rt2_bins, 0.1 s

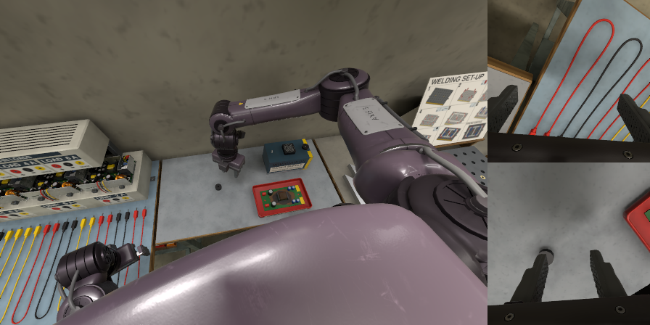R 459 -114 120, 0 0 -100, -76 -66 0, 46. L 278 290 132, 10 15 -98, -18 97 13, 110. Base. Camera 118 -27 747, 49 -21 -85, -39 -92 0

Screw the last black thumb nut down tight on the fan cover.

0 129 142 122 128 128 157 149 128 128 128 128 128 128 0 128 128 128
